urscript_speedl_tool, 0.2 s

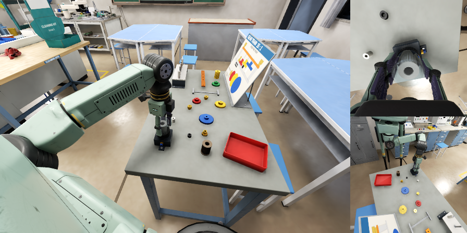R -50 408 393, 0 100 0, -37 0 -93, 54. Base. Camera 494, 0 67 74, 100 0 0

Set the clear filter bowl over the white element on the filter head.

speedl(in_tool([0.000, 0.000, 0.000, 0.00, 0.00, 2.07]), a=5)
rq_move(159)
set_base([0.000, 0.000, 0.00])
